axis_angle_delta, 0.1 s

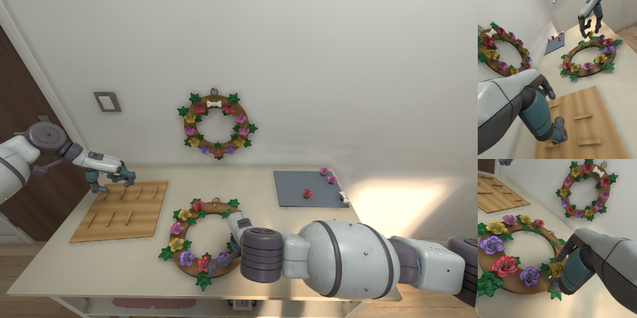R 528 4 78, 13 3 -99, 97 18 14, 26, tips 21 25 153, 22 89 155, 9 55 91. L 694 439 143, 0 0 -100, -35 94 0, 31, tips 24 -23 135, 24 -93 136, 8 -55 93. Base. Head 0 38. Camera 195 0 670, 79 0 -62, 0 -100 0

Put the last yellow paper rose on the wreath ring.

right position: 0.0 0.0 -1.3; rotation: -1.00 0.03 0.08 0.4; gripper: 2.5; thumb: 0.0 0.1 0.0; index: 0.0 -0.1 0.0; middle: 0.0 0.0 0.0
left position: 0.0 0.0 0.0; gripper: 3.0; thumb: 0.0 0.0 0.0; index: 0.0 0.0 0.0; middle: 0.0 0.0 0.0
base: 0.0 0.0 0.0
